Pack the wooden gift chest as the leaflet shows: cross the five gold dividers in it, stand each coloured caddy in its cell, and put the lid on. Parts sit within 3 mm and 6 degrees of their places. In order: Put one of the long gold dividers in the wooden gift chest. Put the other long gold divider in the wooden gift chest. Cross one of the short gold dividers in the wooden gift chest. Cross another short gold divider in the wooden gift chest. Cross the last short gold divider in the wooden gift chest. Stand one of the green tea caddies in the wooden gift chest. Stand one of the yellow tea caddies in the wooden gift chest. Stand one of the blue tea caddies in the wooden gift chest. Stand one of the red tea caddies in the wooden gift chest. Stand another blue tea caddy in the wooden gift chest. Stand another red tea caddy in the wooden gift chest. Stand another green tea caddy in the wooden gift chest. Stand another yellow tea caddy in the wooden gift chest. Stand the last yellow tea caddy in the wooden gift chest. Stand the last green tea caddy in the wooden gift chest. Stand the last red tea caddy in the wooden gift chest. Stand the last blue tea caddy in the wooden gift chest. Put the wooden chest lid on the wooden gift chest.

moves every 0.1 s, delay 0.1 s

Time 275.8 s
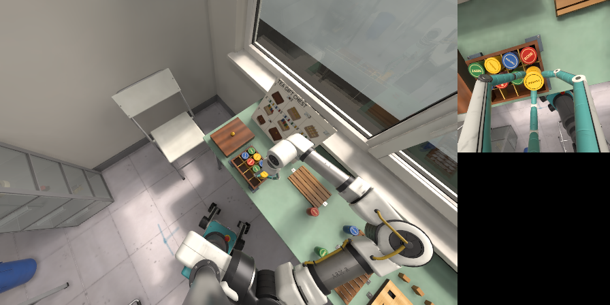C568 R541699296500600500486500401038t500475699i522513699m479513699e600609232

R499531500
R499528500t500513496i483490494m517488494
R499519499t500504499i494497499m506496499
Rt500499500i501500500m500501500
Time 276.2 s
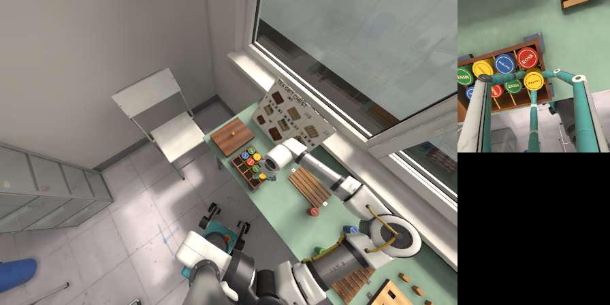C568 R541709296500600500486500401039t500474698i522513699m478513699e600614235

Rt500499500i501501500m499501500
Rt500499500i501501500m499501500
Rt500498500i502501500m498501500
Rt500495500i505502500m495503500
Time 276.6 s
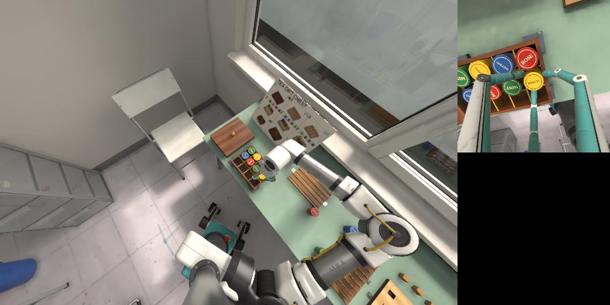C568 R541710296500600500486500401043t500472699i524514699m476514699e601614235

Rt500495500i506503500m495503500
Ri506503501m496502500
Rt500498501
R499497500
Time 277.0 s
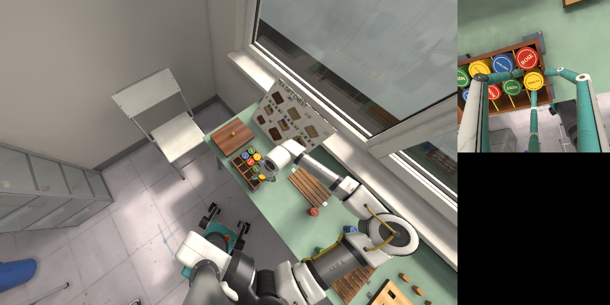C568 R541710296500600500486500401056t500466699i531518700m471517699e601614235

R499487500i499500500e500494496
R501475499e500489492
R512465497e505487482
R526463494e513492472
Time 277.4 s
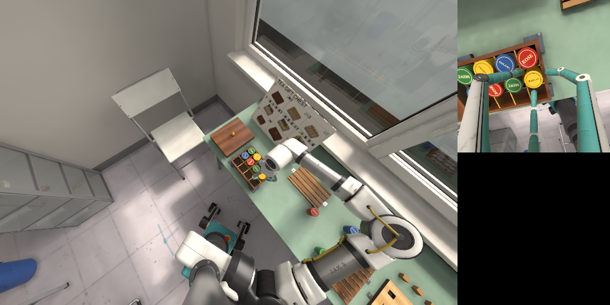C568 R542704296500600500486500401056t500465700i530518700m471517699e601611233

R544474491500499500500e518499463
R557486489
R564495488500498500500
R567497487500497500500
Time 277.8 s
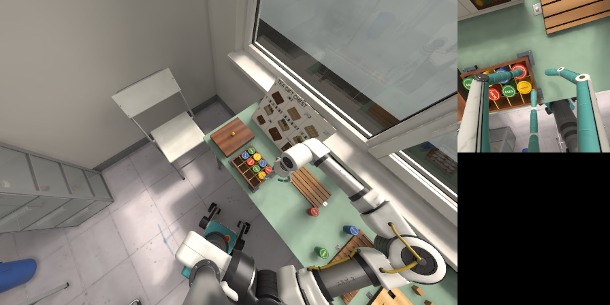C568 R559697293500600500487500401056t500465700i530518700m471517699e608611219

R567499487500496499500
R567499487500495499500e516515462
R566499488500495499500e513513465
R566498487499496499500e510511469
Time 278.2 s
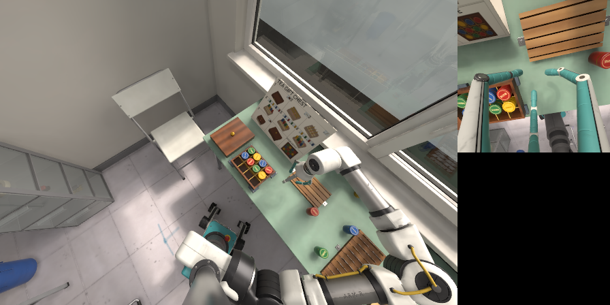C568 R582698289499600501493500400056t500465700i530518700m471517699e614617206

R566499487500496499500
R567499487500495499500
R566499487500495499500
R566498487500495499500
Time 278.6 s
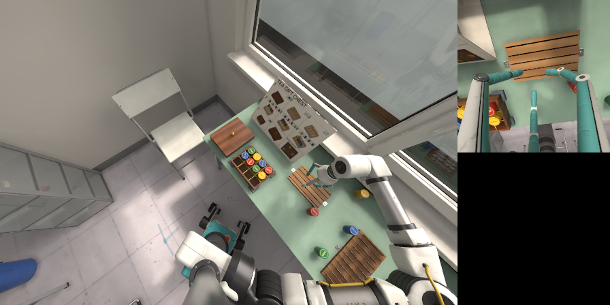C568 R605697285499600500498500400056t500465700i530518700m471517699e616621196

R566498488500495499500e503507486
R566498487500495499500
R567498487500496499500
R567499487500496499500
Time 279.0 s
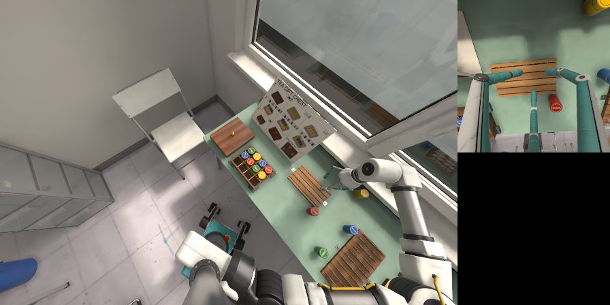C568 R628697281499600500504500400056t500465700i530518700m471517699e617624192

R567499488500496499500
R566499487500495499500
R566498487500496499500
R566500487500496499500
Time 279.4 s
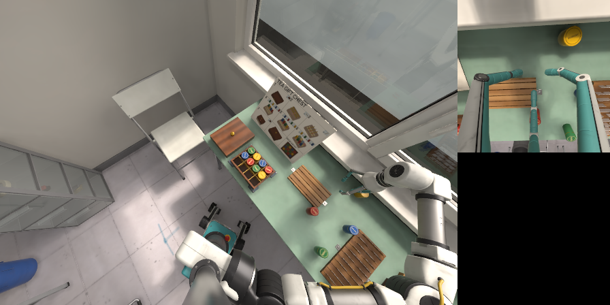C568 R651698277499600500509500400056t500465700i530518700m471517699e617627194

R564503488500497498500
R560507488500497498500
R549509490
R536509493
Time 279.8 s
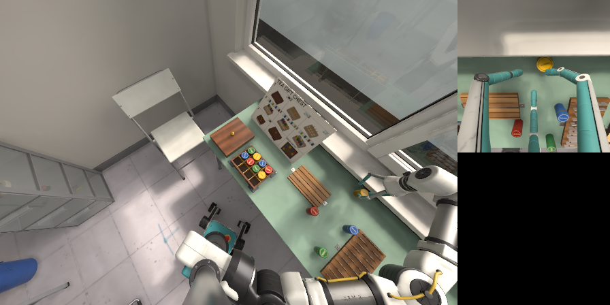C568 R672700273499600500512500401056t500465700i530518700m471517699e617629202

R520505496
hold
Ri501499500
Ri503499500
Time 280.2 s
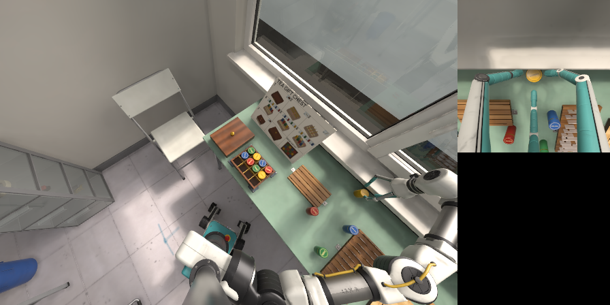C568 R677701272500600500513500401054t500466700i528518699m471517699e617631205

hold
hold
R500509500i504499500
R500519500t500502500i501498500m502498500
R500527500t500505499i495495499m506496499
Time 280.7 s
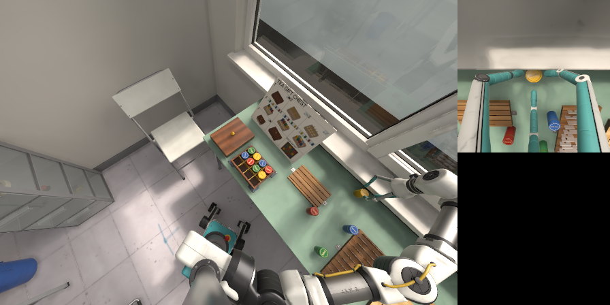C568 R678703272500600500513500401051t500469699i525518698m471517699e618632205

R501529500t500511497i488489497m515491496e501512507
R501522500t500519495i480482493m526485492
R501513500t500523493i477478490m530483489
R502500499t500515496i487488495m520488493
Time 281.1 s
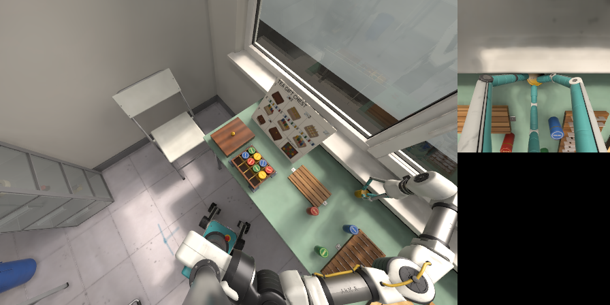C568 R679709273501600501513501401002t500489694i500501691m493506693e619633204

R500484499t500504501i500499502m507494499
R497459501t500495503i509504504m501499501
R490446503t500488505i518509507m490505504
R472451507t500487504i520512507m486507505
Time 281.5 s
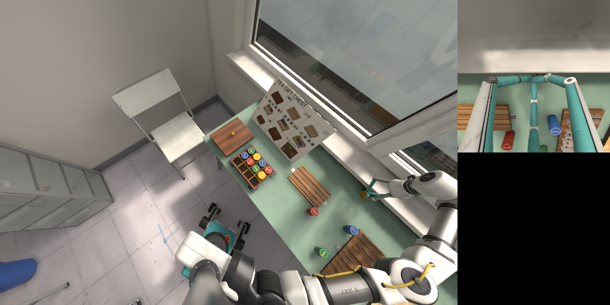C568 R677700272501600501512501401011t500485697i509505696m491506696e616629204

R456464510t500490503i513508504
R461480509t500496501i505503501
R477491505
hold
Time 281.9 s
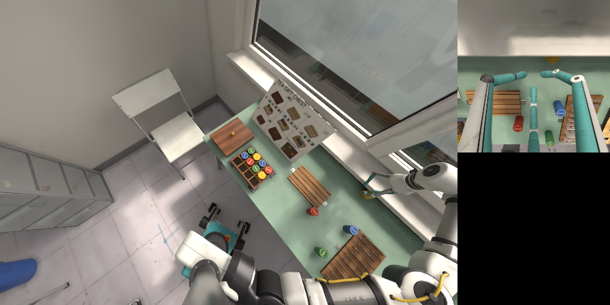C568 R666691275501600500513500401035t500476700i521512699m479512700e616624200

hold
hold
R502508492504500494500t500497500i503502500m497502500
R506519485508500489500t500491500i508504500m492505500
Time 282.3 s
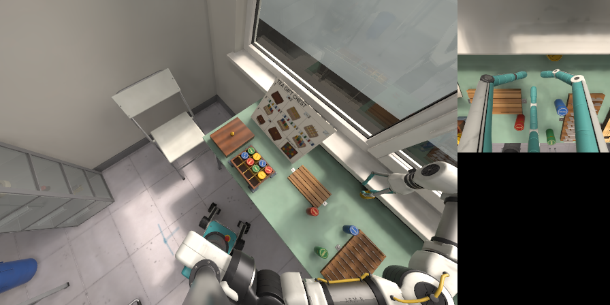C568 R666692275502600501513500401037t500475700i522513699m479512700e616625198

R509527479512500485500t500488500i510506500m490506500
R509529478513500484500
R509531479513500484500
R509530479513500484500
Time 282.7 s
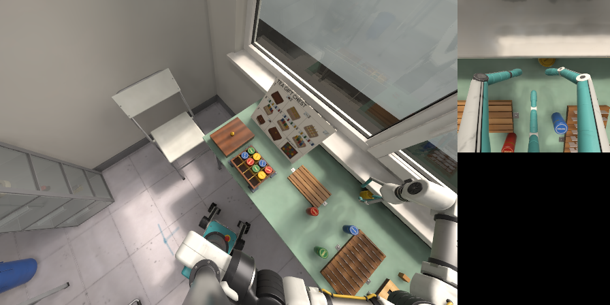C568 R671702269520597514513512402060t500463700i532518700m469518700e617631177

R509530479513500484500
R508529480512499485500
R505520486509499489500
hold
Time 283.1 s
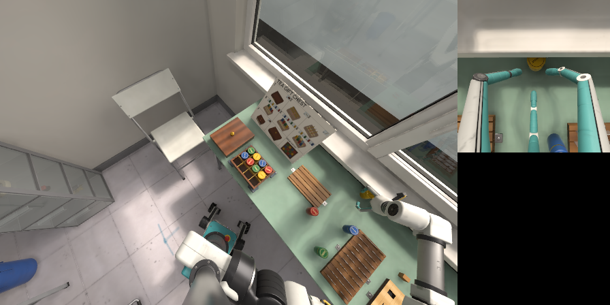C568 R675712264536589527517522404060t500463700i532518699m469518700e615640161

hold
R498499500
hold
hold
hold
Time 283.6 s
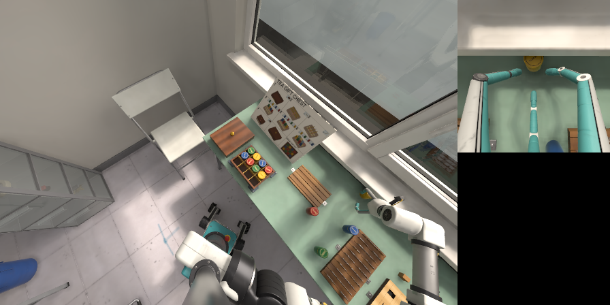C568 R676712264538588529518524404060t500463700i532518699m469518700e615641159

R502501502
R506503505
R509505507
R509505508
R508503507
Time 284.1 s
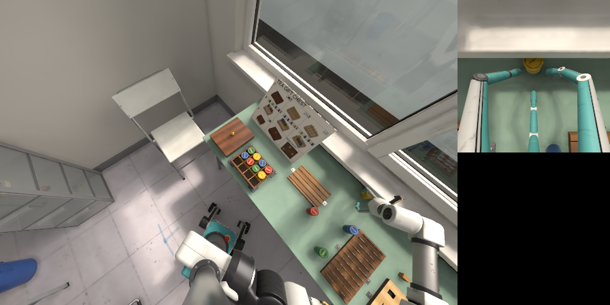C568 R678714265537588529518524404060t500463700i532518699m469518700e616640163

R506502506
R505501505
R504500504500500500500
hold
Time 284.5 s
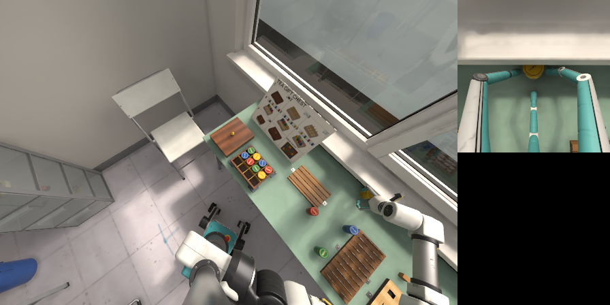C568 R681715267537588529518524404060t500463700i532518699m469518700e616639165

R500498501
hold
Rt500503500i498498500m503498500
Rt500506500i496497500m505497500
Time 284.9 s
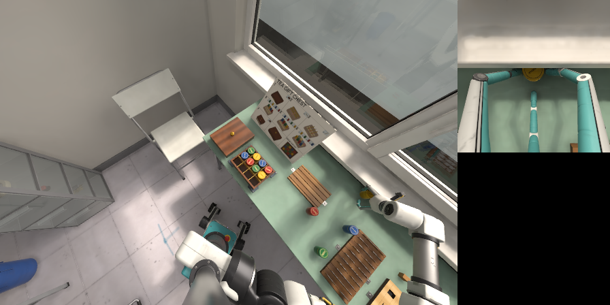C568 R681715268537588529517524404059t500464700i531518700m469518700e616639166

Ri496497500m505497500
Rt500506500i495498500m505497500
Rt500505500i495498500
Rt500502499i498499499m502499499
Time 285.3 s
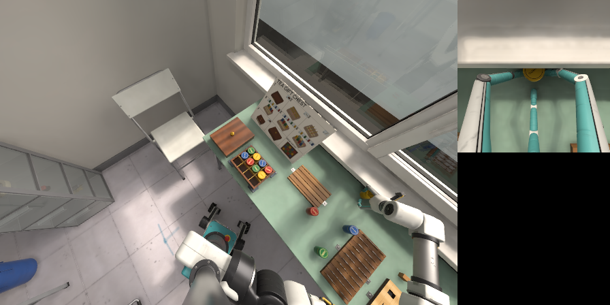C568 R681715268537588529517524404046t500471700i527516700m476514700e617639166

Rt500505498i493494498m507496498
Rt500507498i491493497m508495497
Ri491493498m507496498
Rt500507499
Ri493492498
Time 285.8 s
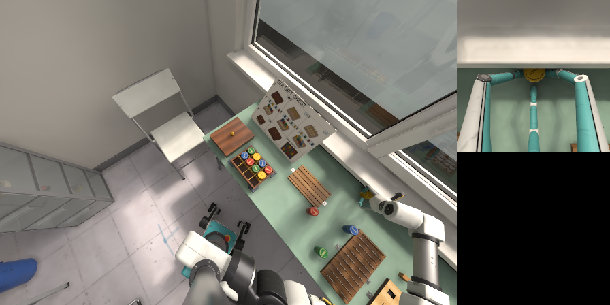C568 R681715268537588529517524404038t500471699i525516699m484509697e616639166

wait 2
R497498498
R495498497
R492498494
R488497492i494491498
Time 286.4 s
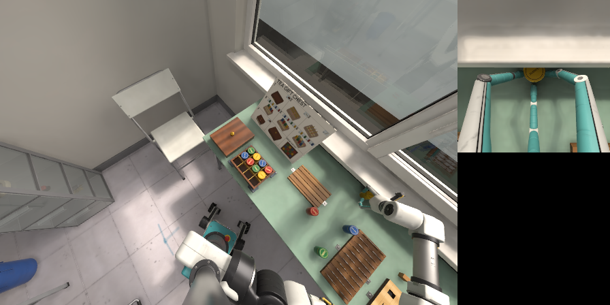C568 R681715267537588529517524404037t500472699i525517699m485509697e616639165

R485497489
R482498488
R481498486
R480498485
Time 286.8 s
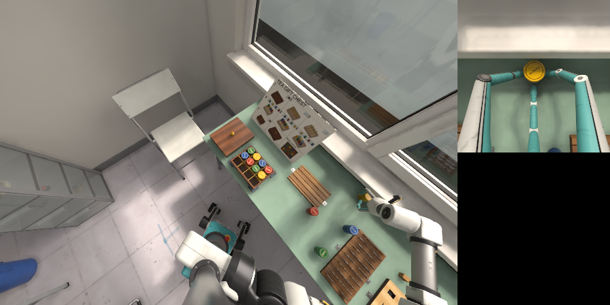C568 R676715264537588529517524404038t500472699i525516699m485509697e615641159

R481498486
R482499487
R486499490
R489499493t500505499i495492499
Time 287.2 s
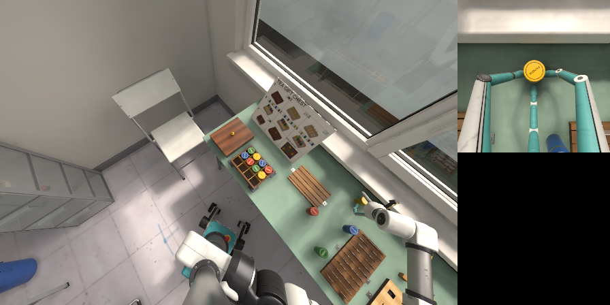C568 R670715259537588529518524404038t500472699i525516699m485509697e613644154

Rt500502500i498498500
Rt500499500i500501500m499500500
Rt500499500i500501500m499501500
Rt500498500i501501500m498501500
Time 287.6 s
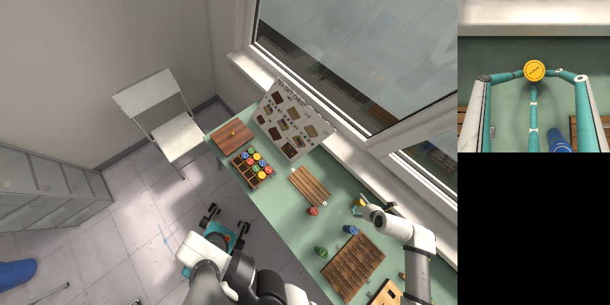C568 R669715258537588529517524404040t500470700i526518700m484509697e613644152

Rt500498500i502501500m497502500
Rt500495500i505502500m493504501
Rt500492500i508503500m486508502
Ri506502500m487508502
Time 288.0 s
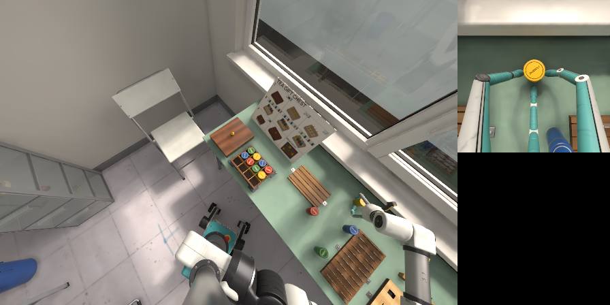C568 R669715258537588529517524404050t500466700i530519700m478512698e613644153

Ri502500500m491505501
Ri500499500
Rm498501500
R499498500499500501500
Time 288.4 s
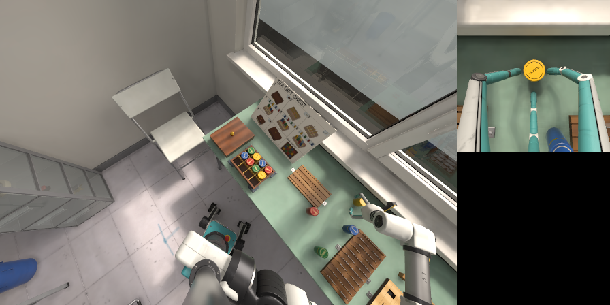C568 R669715258537588529517524404065t500461699i534520700m467519699e613644153

R502496501496500505500
R505493504492500510500e511483531
R507491506489500514500
R508490507487500516500
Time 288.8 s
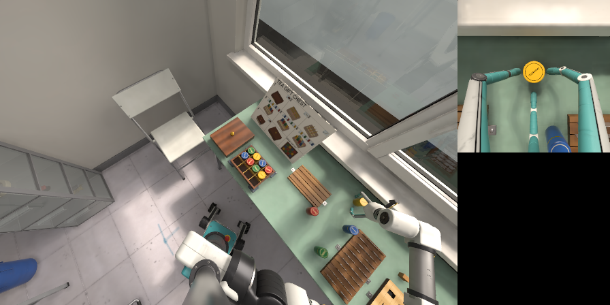C568 R670714259529593522516518403065t500461699i534520700m466519699e615640160

R508490506487501516500
R508491506487501516500
R508491507488500516500
R508491507489500516500
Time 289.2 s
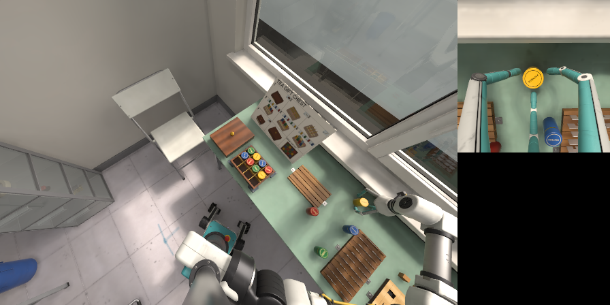C568 R672712260510599507513506401065t500461699i534520700m466519699e618634177

R505493505492500511500
hold
hold
hold
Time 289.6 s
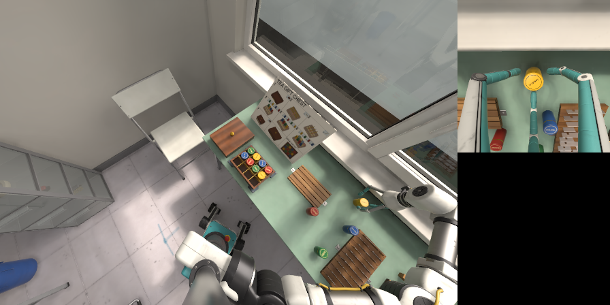C568 R673711260500600500512500401065t500461699i534520700m466519699e618633188

hold
Rt500503500i498498500m502499500
Rt500508500i493496500m507496500
Rt500512500i489494500m510494500
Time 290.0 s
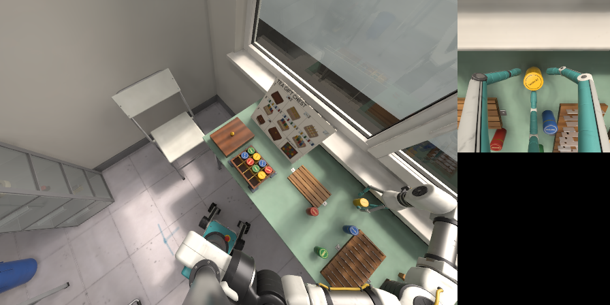C568 R673711260500600500512500401058t500465700i531518700m469518699e618633188

Rt500511500i490494500m510494500
Rt500506499i492495498m507496499
Rt500514496i482490494m518490495
R498496500t500523492i472484489m528484489
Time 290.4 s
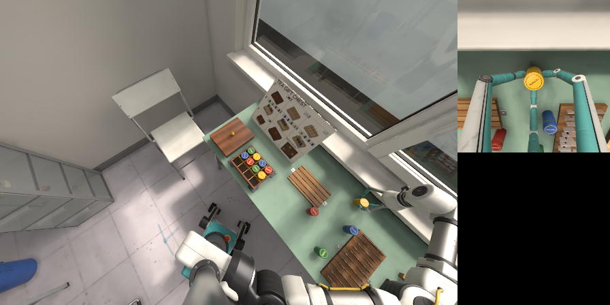C568 R673711260500600500512500401039t500475699i522513699m477513699e618633188

R498486500t500520493i475485490m526485490
R497472500t500518495i476486491m524486491
R494455501t500516495i477486491
R487445503i476485491
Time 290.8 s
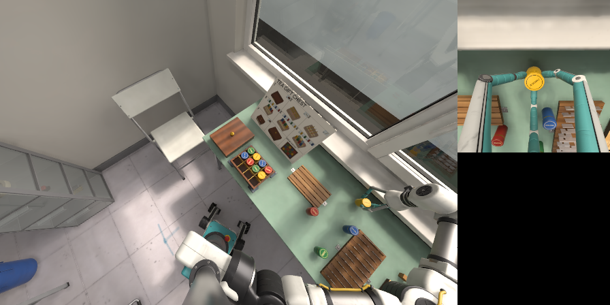C568 R672704260500600500512500401038t500476698i522513699m478513699e618630188

R470452510
R452467516e498485496
R439483521t500518495i475485491m525485491
R433492522499501500500
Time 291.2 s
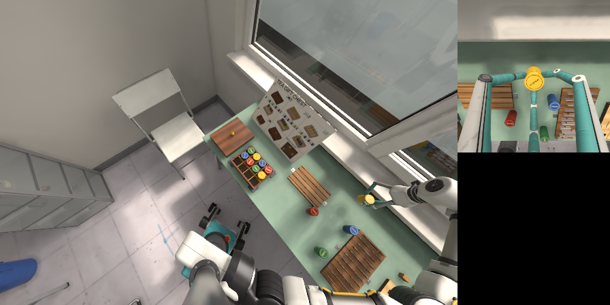C568 R660691265501600500512500401038t500476698i522513699m478513699e617625186

R431497523500502501500
R431499523500503501500
R432499523500503501500e499496508
R431498523500503501500e498493514
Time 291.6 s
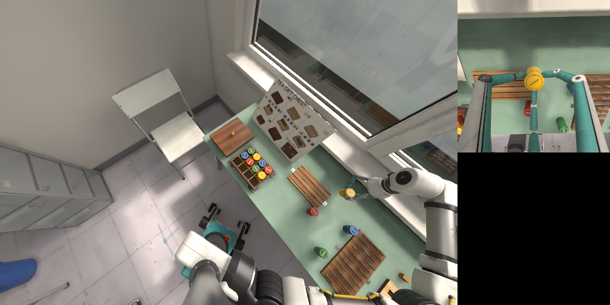C568 R637691273501600500510500400038t500476698i522513699m478513699e616623186

R431498523500504501500e497490517
R431498523500504501500
R432499523500504501500
R432498524500504501500
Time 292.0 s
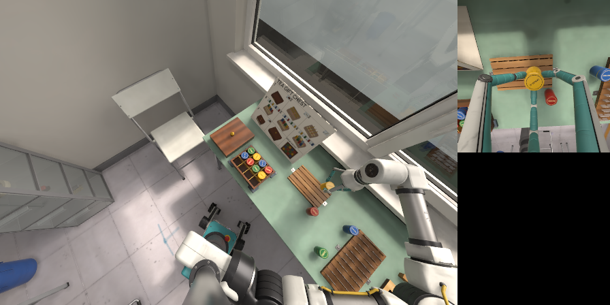C568 R614691281501600499505499400038t500476698i522513699m478513699e615619192

R431499524500504501500
R431498524500504501500t500517496i475486491m524486491e492489534
R431499523500504500500e490487536
R432498523501504500500e488487537
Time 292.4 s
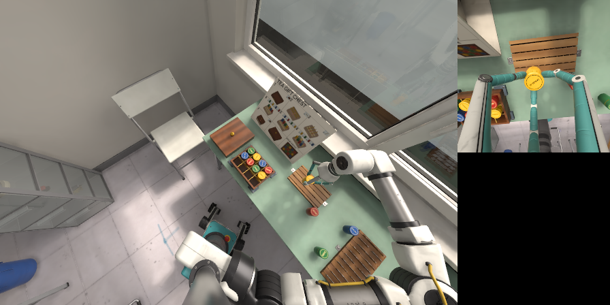C568 R591691289500600499500499400038t500476698i522513699m478513699e613615203

R431498523501504500500e486487539
R432499523501504501500t500516495i477487491m523486491e483489542
R432499523500504501500e480488544
R432499523500504501500t500515496i478488492m522487492
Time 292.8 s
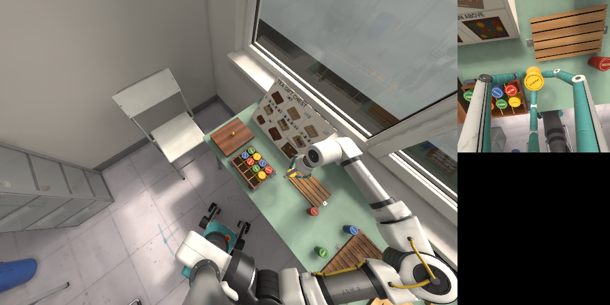C568 R569691297500600500496500400038t500476698i522513699m477513699e607610218

R431498523t500516496i477487492m523487492
R431498523501503500500t500517495i476487491m524487491
R431499523500504500500e467490547
R432500523500504500500
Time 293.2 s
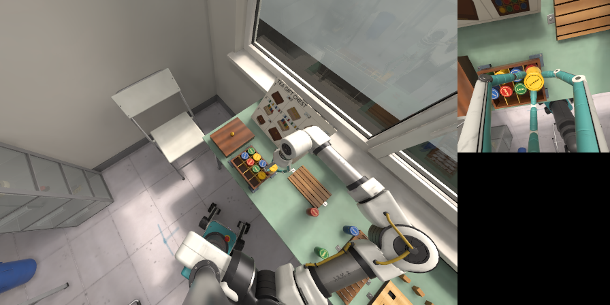C568 R546691305501600500492500400038t500476698i522513699m477513699e597606234

R432499523500504501500
R432500523501503501500
R433502523
R436505522501502500500
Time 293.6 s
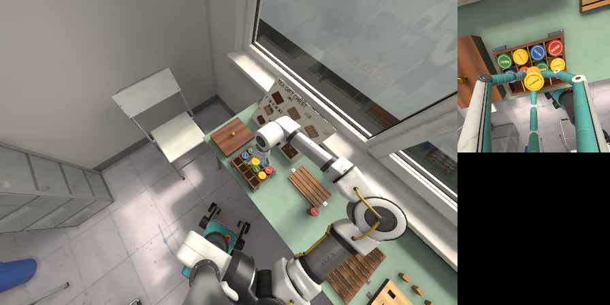C568 R524691313500600499488499401038t500476698i522513699m477513699e584604249

R446506518e463501533
R459507513
R476504507
hold
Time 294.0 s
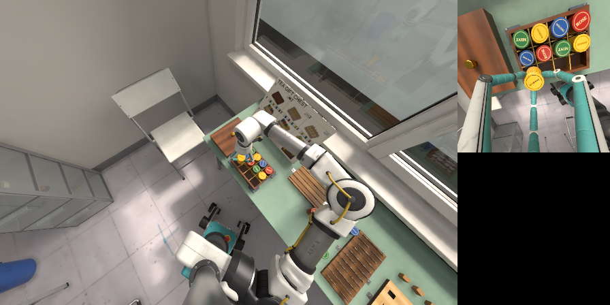C568 R509694318501600500486500401038t500476698i522513699m477513699e573604258

hold
R499499500
hold
hold
R499509499
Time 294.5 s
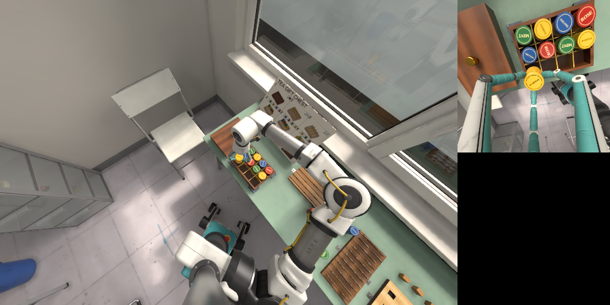C568 R509694318500600500486500401038t500476698i522513699m477513699e573604258

R499519499
R499529499
R499532499
R499531499
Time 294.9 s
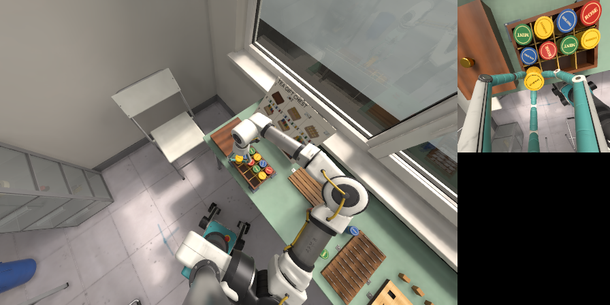C568 R509700318500600500486500401038t500476698i522513699m477513699e573608260

R499528499t500512497i482489494m519490493
R499518499t500504499i494496498m507497498
Rt500499500i500501500m499500500
R499501500t500499500i501501500m499500500
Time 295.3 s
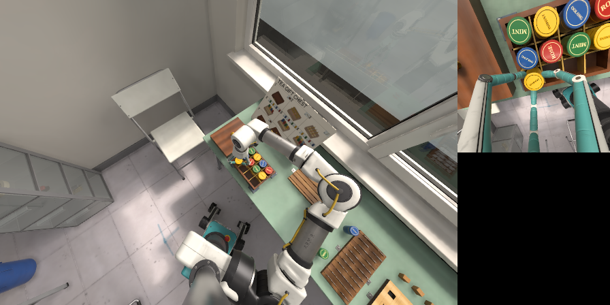C568 R509709318500600500487500401039t500475698i523513699m477514699e573612262

Rt500499500i501501500m499501500
R499500500t500498500i502501500m498501500
Rt500494500i504503500m495503500
Ri504502500
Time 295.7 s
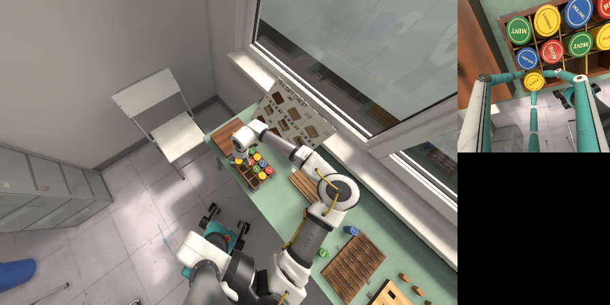C568 R509710318500600500487500401045t500472699i525515699m474515699e573612262

Rt500496500i503501500
Rt500498501
R499497499
R499487499i501501501m500500501
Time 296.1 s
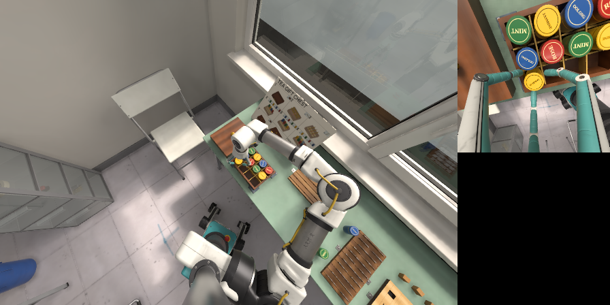C568 R509710318500600500487500401054t500466699i529517699m471517699e573612262

R500475498
R508466489
R518464477e521481475
R530474463e533483464
